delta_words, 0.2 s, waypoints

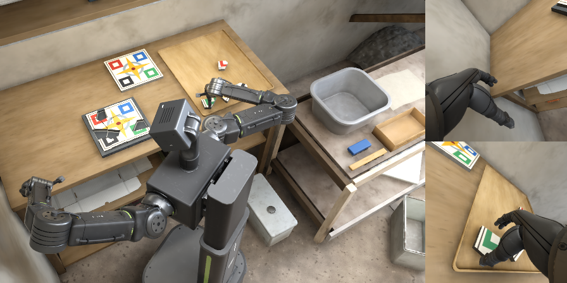R 66 1445 1310, -1 100 0, -14 0 99, 70, tips 13 -2 105, 20 81 106, 5 81 105, -8 34 55, -18 32 50. L -550 1381 753, 0 100 1, 77 0 -64, 79, tips 13 7 104, 20 -85 106, 5 -85 105, -8 -34 55, -18 -33 50. Base. Camera 1492, 5 80 59, 100 -6 0

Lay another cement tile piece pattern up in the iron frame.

R right 1 down 1 cw 1 close 1t500499500i500500500m500500500r500500500l500500501 L down 1 near 1 close 1t500501500i500501500m500500500r500500499l499500499 B500500500
